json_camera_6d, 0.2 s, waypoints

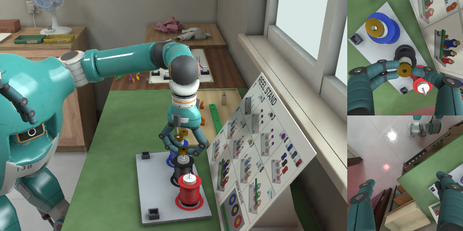R -348 32 710, 2 89 46, 54 -39 74, 126, tips 0 -75 146, 12 74 147, -12 74 147. L 27 99 958, 1 88 48, 87 23 -43, 21, tips 0 20 129, 12 -18 130, -12 -18 131. Base. Camera 628, -2 -89 -46
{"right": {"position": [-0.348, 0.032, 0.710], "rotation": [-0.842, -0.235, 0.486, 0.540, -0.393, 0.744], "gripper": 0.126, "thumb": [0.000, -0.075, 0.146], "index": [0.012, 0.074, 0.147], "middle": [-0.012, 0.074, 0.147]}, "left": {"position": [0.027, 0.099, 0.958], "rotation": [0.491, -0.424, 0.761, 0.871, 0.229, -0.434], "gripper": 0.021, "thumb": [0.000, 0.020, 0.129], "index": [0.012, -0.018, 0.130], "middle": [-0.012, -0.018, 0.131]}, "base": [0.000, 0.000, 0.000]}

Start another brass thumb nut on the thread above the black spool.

{"right": {"position": [-0.348, 0.031, 0.710], "rotation": [-0.842, -0.234, 0.486, 0.540, -0.393, 0.744], "gripper": 0.126, "thumb": [0.000, -0.075, 0.146], "index": [0.012, 0.074, 0.147], "middle": [-0.012, 0.074, 0.147]}, "left": {"position": [0.027, 0.101, 0.959], "rotation": [0.491, -0.423, 0.761, 0.871, 0.228, -0.435], "gripper": 0.006, "thumb": [0.000, 0.015, 0.127], "index": [0.012, -0.013, 0.127], "middle": [-0.012, -0.013, 0.129]}, "base": [0.000, 0.000, 0.000]}
